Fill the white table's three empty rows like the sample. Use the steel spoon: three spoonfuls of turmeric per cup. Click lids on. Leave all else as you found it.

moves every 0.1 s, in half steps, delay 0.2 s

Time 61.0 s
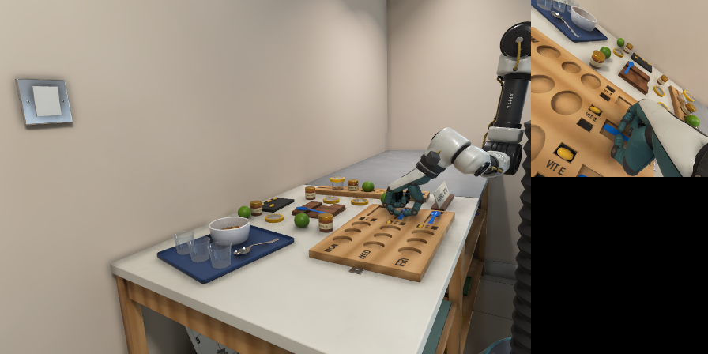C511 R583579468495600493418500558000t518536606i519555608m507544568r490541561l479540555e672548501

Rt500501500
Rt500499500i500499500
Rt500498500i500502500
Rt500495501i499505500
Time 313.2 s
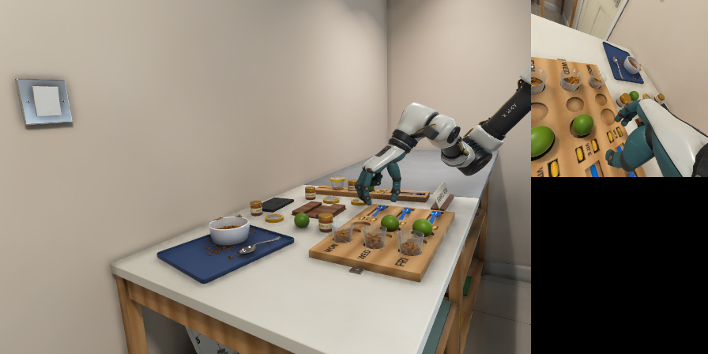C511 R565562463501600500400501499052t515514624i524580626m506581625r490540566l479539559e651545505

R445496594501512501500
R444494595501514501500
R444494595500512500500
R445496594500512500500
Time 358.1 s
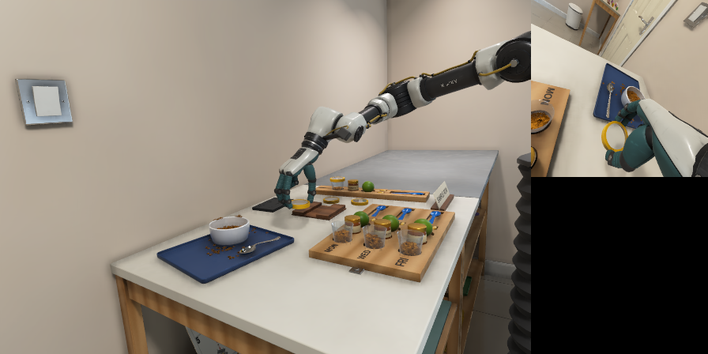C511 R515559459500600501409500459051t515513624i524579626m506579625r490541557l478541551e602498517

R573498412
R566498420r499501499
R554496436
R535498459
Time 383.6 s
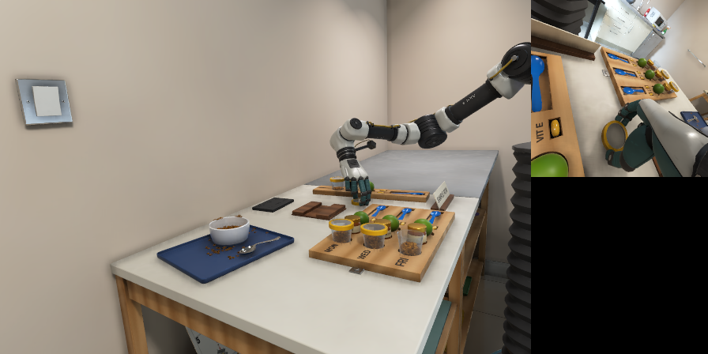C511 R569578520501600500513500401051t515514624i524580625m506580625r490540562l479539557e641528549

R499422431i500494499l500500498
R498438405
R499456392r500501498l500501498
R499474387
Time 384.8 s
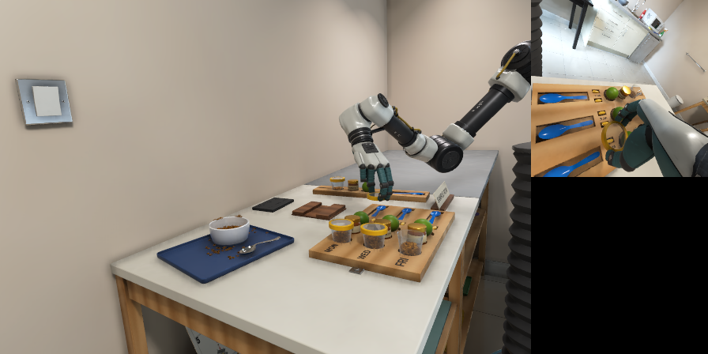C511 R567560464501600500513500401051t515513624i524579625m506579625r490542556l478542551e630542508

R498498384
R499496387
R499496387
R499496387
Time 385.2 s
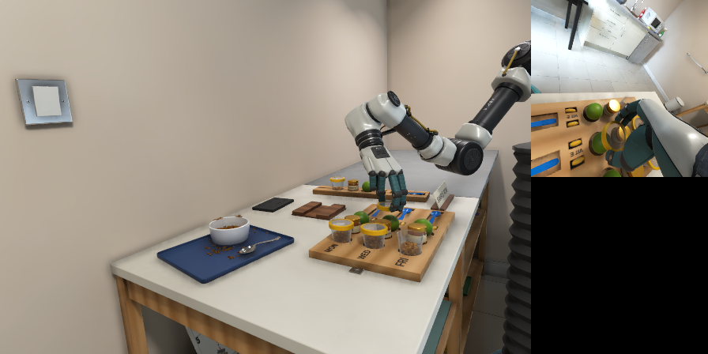C511 R566560440501600500513500401051t515513625i524579625m506579625r490542556l478542551e630541483

R500496388
R499496407500500503500
R500496429
R501496463
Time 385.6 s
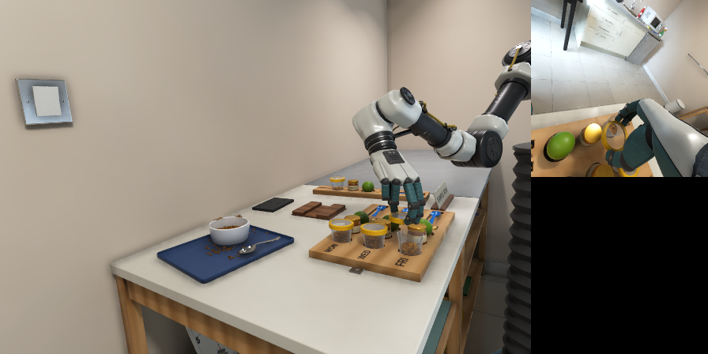C511 R565560418501600501513501401051t515513624i524579625m506579625r490542556l478542551e630534465

hold
hold
hold
R501498499
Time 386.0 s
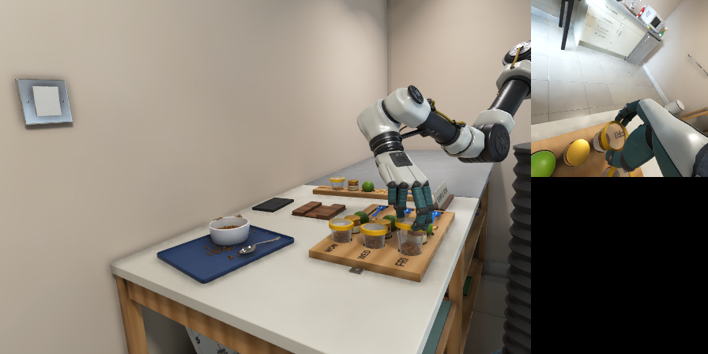C511 R564560411500600501513501401051t515513625i524579625m506579625r490542556l478542551e630530459

hold
hold
R503496500
R503500497507500501500
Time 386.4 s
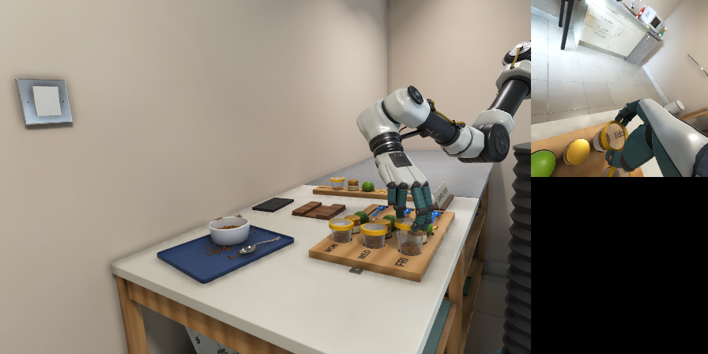C511 R564560411500600501513501401051t515513624i524579625m506579625r490542556l478542551e630530459

R504512490521500501500
R506518484528500502500
R505516488
R503510500
R500504508
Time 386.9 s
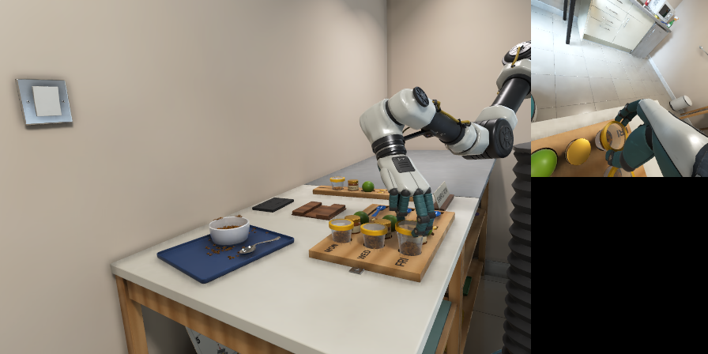C511 R564562410500599512513512402051t515513625i524579625m506579625r490542556l478542551e630527454

R500502511494500500500
R502502510484500499500
R503504508479500497500
R502504504481500496500
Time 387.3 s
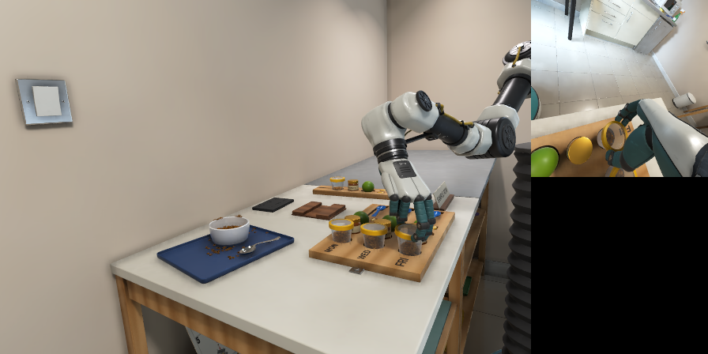C511 R564564411499599513513513402051t515513625i524579625m506579625r490542556l478542551e630527455

R503506500489500498500
hold
hold
hold
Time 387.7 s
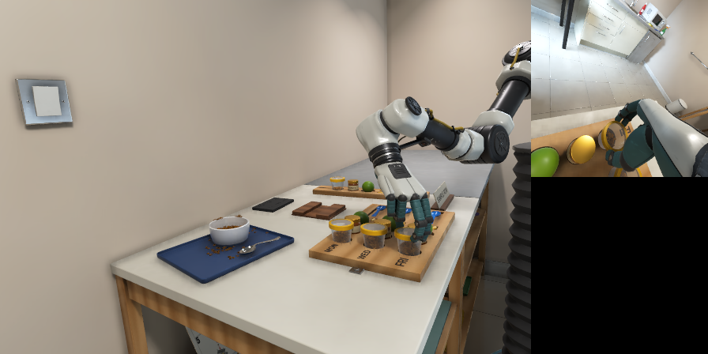C511 R564566411501600501513501401051t515513624i524579625m506579625r490542556l478542551e630531459

Rt501511498r500501500
Rt500505500i500498500m500497500
Rt500499500i500501500m500501500r500499500
Rt500497500i500503500m500503500r500499500
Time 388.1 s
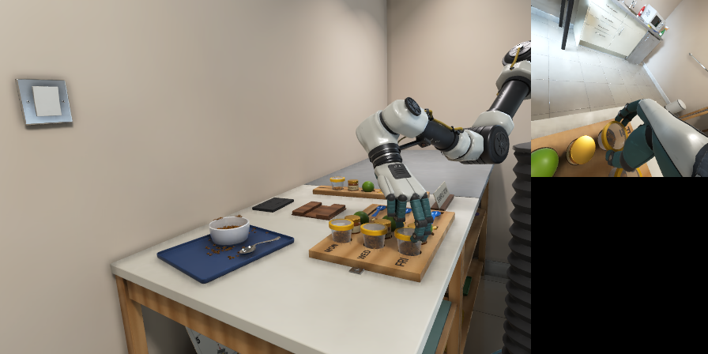C511 R564566411501600501513500401051t515513624i524579625m506579625r490542556l478542551e630531460

Rt500497500i500504500m500504500
hold
Rm500501500r500499502l500499501
R504484498r500499506l501497503
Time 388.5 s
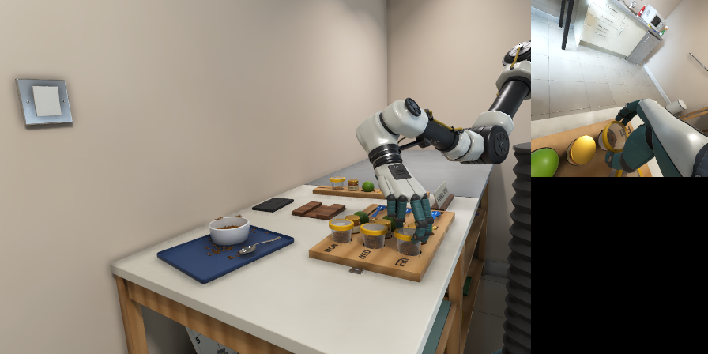C511 R564566411501600501513501401056t514511624i524582625m506582625r490542556l478542551e630532460

R503470500500500503500t501503500i500498500m500498500r500499510l501497509
R501470499t501512500i500488500m500488500r500499508
R501484499499500501500l500500505
Rt500511500i500488500m500488500
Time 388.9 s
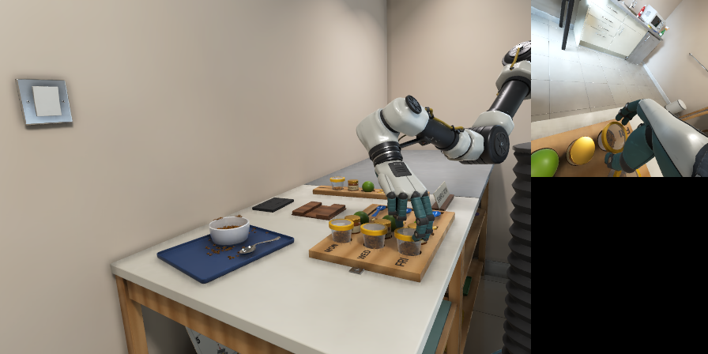C511 R564564411501600501513501401058t515510624i524583626m506583625r490541562l479539555e630531459

R503496500t500503500m500495500
Rt500503500m500497500
Rt500503500
Rt500503499i499498499m500498499r500500499
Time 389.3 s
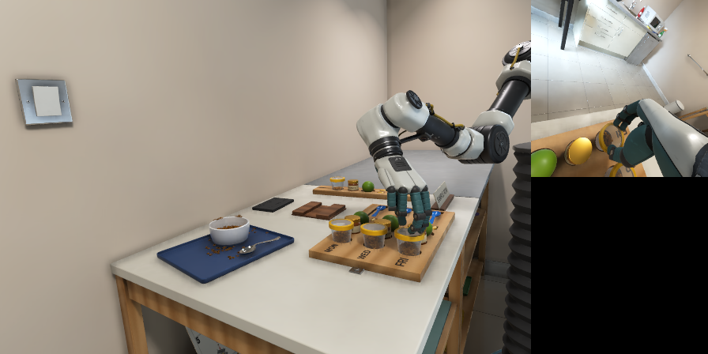C511 R564562411500600500513500401032t515522625i524569626m506569625r490540566l479539560e630531459

Rt500501500i499500500m500499500r499500500
R501504499t500501500
R501512499i500501500
R503518500
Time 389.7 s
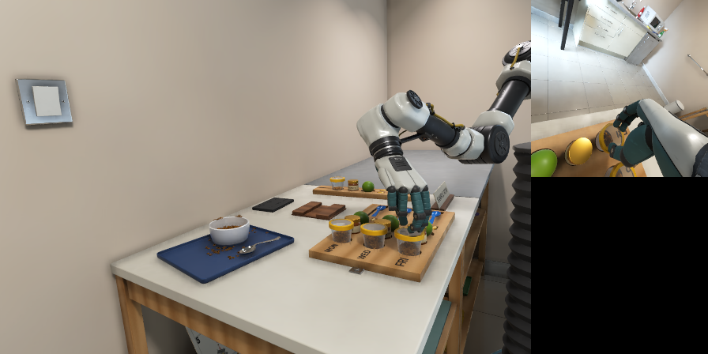C511 R564562411500600500513500401028t515525624i523567625m506567625r490540566l479539560e630531459

R503520500r501500500
R503528500t499501500
R501534501t499502500i501500501m500501501
R504536501i500501500
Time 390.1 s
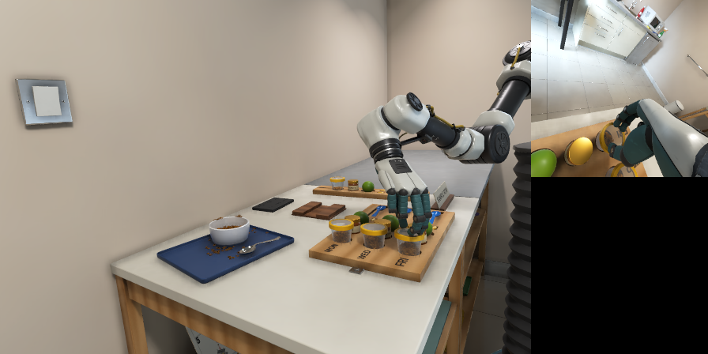C511 R564563411500600500513500401028t516524624i523568625m506567625r490540566l479539560e630531459

Rt500507499i500498500m500498499r500500499l500500499
Rt500511498i499496499m500496498r500500497l501500497
Rt500512497m500495498
Rr500500497l501501497
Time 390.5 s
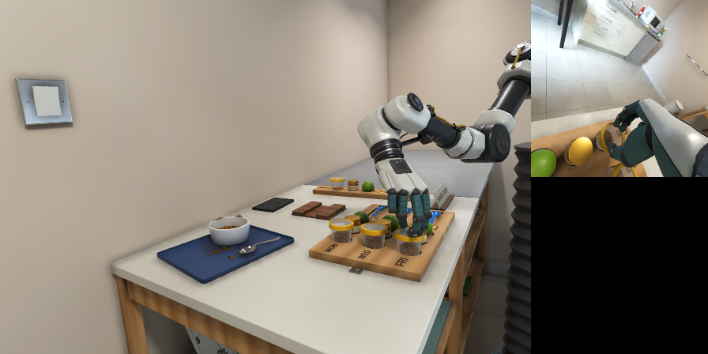C511 R564563411499600500513500401028t516525624i524568625m506567625r490540566l479539559e630531459

Rr500500497l501500497
Rl500500498
Rr500500497l500500498
hold
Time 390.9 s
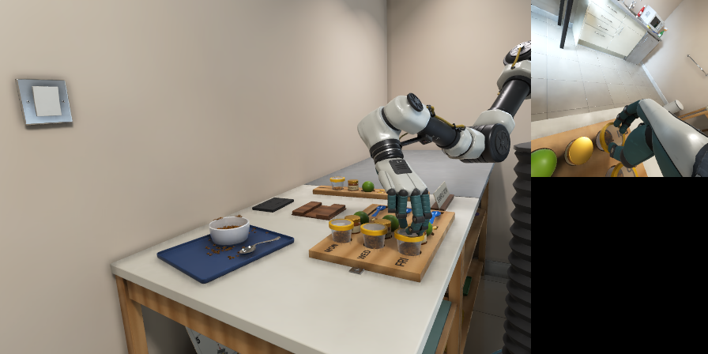C511 R564563411499600500513500401025t516525624i523568625m506562623r491540562l479539555e630531459

Rr499500497l500501498
hold
Rt500501501m500501501r500501498l500501498
Rt500499501i500499501
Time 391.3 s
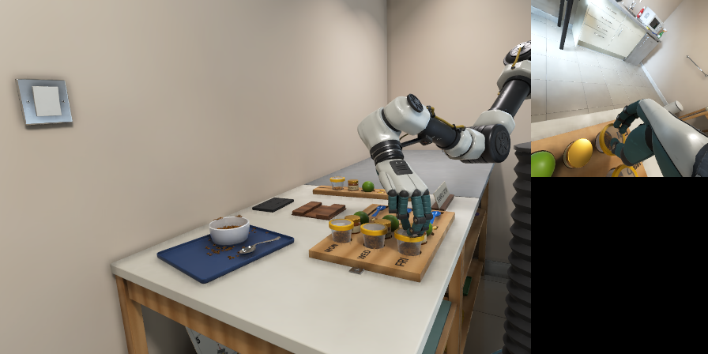C511 R564564410500600499513499401014t516535621i523565624m506562623r490540559l479540553e630531459

Rt500498502i500500501m500502501r500502499l500501499
Rt500496502m500502501l500501500
Rt500494502m500503501r499501501l500500502
Ri500501501r500500503l501499503
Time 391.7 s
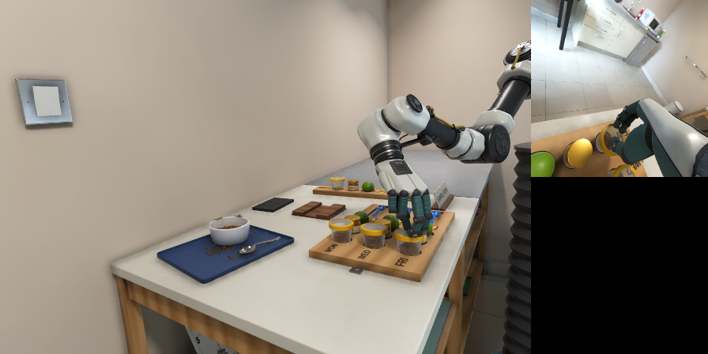C511 R564564410500600498513498401014t516536622i523565624m506563624r490541557l478541551e630531460

Rt499492502m500503501r500500504l501499503
Rr500499504l501499503
hold
Rt499492502i501502501r500499502l500499502
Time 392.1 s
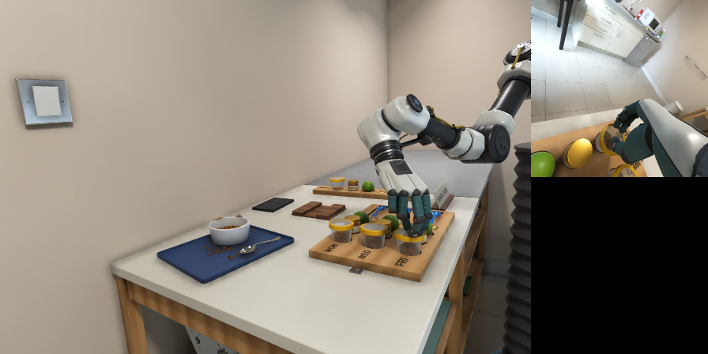C511 R564564410499600498513498401014t516536622i523565624m506564624r490541560l479540554e630531460

Rm500503501r500500502
Rl500500502
Rt499491502
Rr500500501
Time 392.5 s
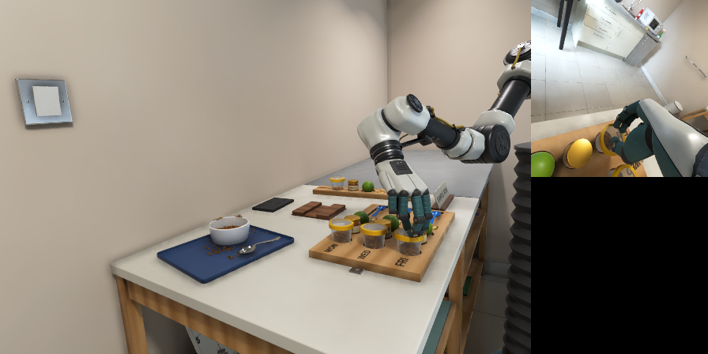C511 R564564410499600498513498401015t516535622i523565624m506564624r490541563l479539557e630531459

hold
hold
hold
hold
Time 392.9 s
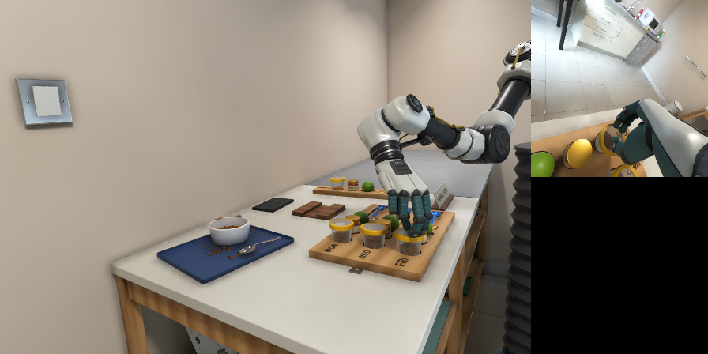C511 R564564410499600498513498401015t516535622i524565624m506564624r490541564l479539558e630531459

hold
Rr500500501
hold
hold
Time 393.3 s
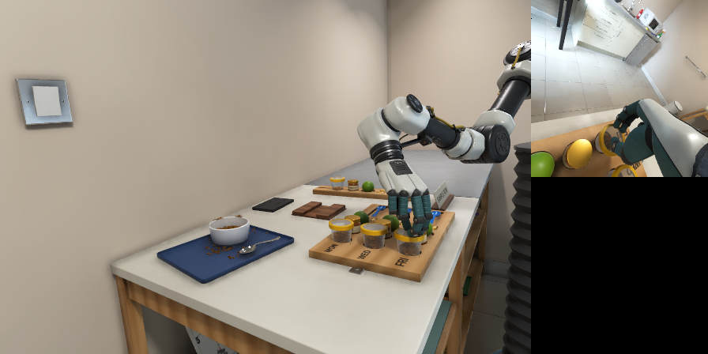C511 R564564410499600498513498401015t516535622i524565624m506564624r490541564l479540558e630531460

hold
hold
hold
hold
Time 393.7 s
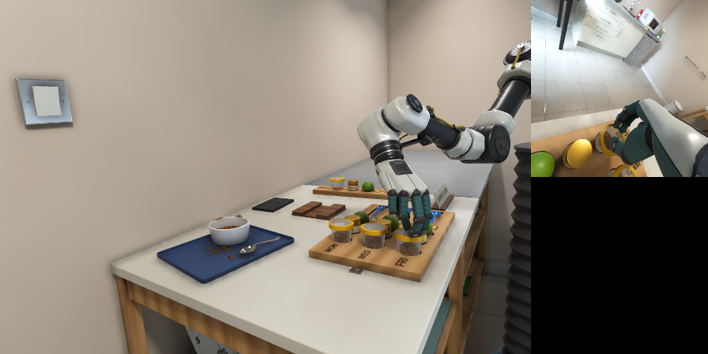C511 R564564410499600498513498401015t516535622i524565624m506564624r490541565l479540558e630531460

hold
hold
hold
R502510507
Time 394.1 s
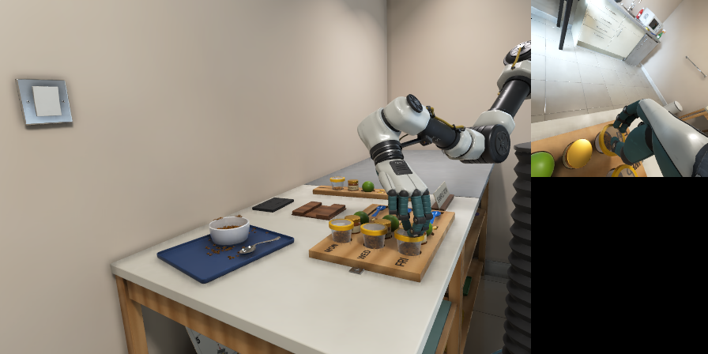C511 R564564410499600498513498401015t516535622i524565624m506564624r490541565l479540558e630531460

R502484507t499486504i500507503m501509503l500500501
R500448500t499473504i501520503m501521503
R495408487t500463501i500533501m500535501r500500501
R488390472t500470498i500532497
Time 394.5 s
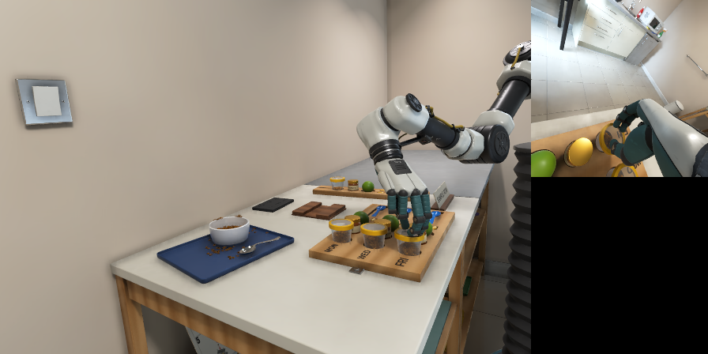C511 R564563411501600500513500401025t515528624i524568625m506568625r490541565l479540558e630531460

R477390460t500480496m500520497
R467394450m500508498
R464400450m500504499
R470414459
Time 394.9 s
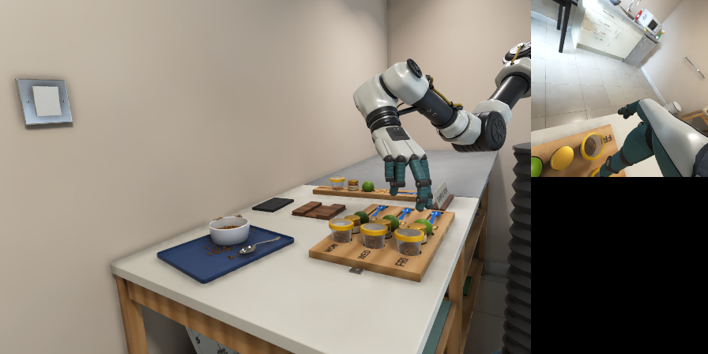C511 R561544406500600500513500401095t515491624i524601626m506602626r490541566l478540559e624520455

R481436471
R492464482
hold
hold
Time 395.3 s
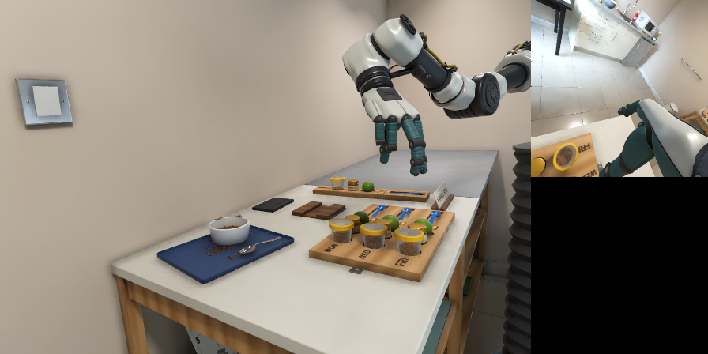C511 R554527398501600500513500401096t515488623i524601626m506606625r490541566l478540559e618499451

hold
hold
hold
hold
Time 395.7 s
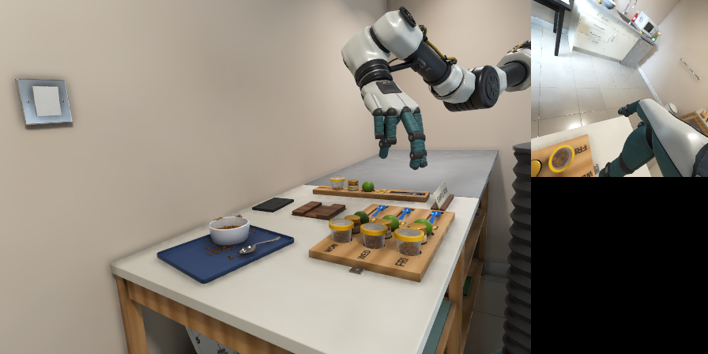C511 R554525397500600500513500401096t515488623i524601626m506606625r490541566l478540559e617497451

hold
hold
hold
hold
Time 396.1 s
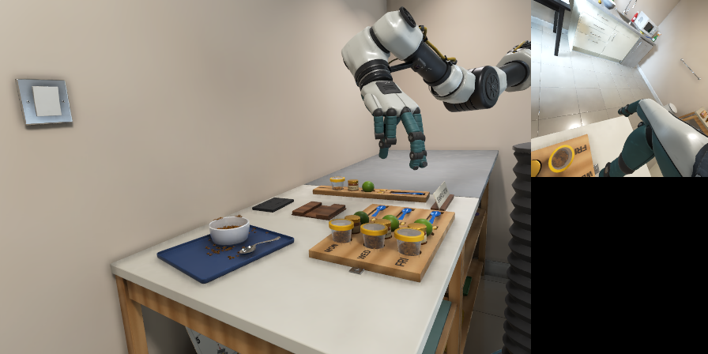C511 R554525397500600500513500401096t515488623i524601626m506606625r490541566l478540559e617497451

hold
hold
hold
hold
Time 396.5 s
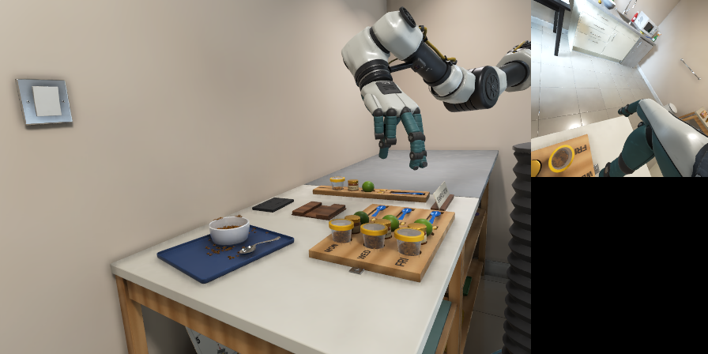C511 R554525397500600500513500401096t515488623i524601626m506606625r490541566l478540559e617497451

hold
hold
hold
hold
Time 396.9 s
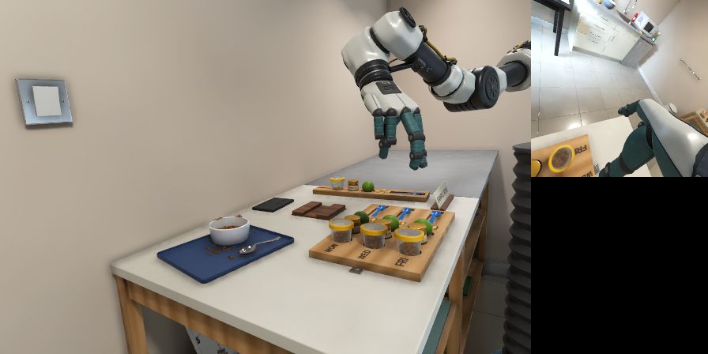C511 R554526397500600500513500401096t515488623i524601626m506606625r490541566l478540559e617497451

hold
hold
hold
hold
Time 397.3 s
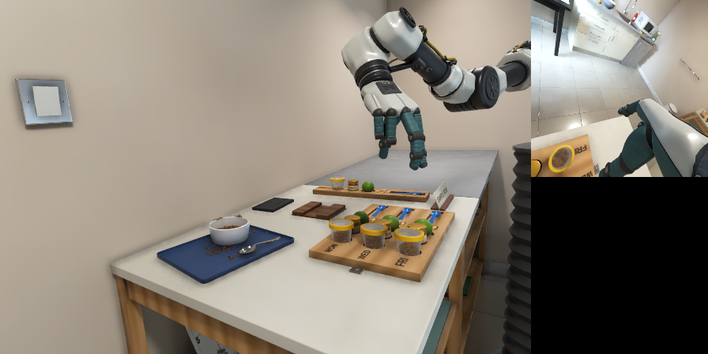C511 R554526397500600500513500401096t515488623i524601626m506606625r490541566l478540559e617497451

hold
hold
hold
hold
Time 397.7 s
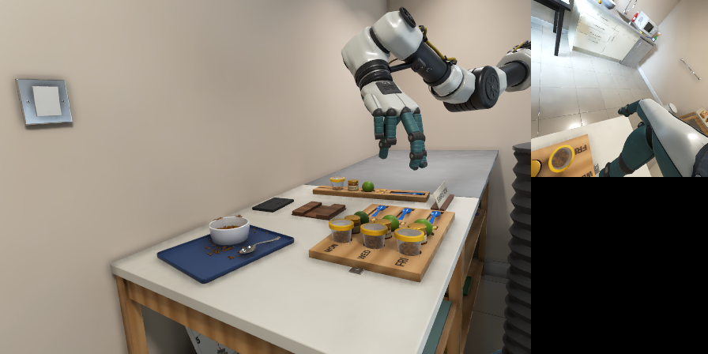C511 R554526397500600500513500401096t515488623i524602626m506606625r490541566l478540559e617497451

done
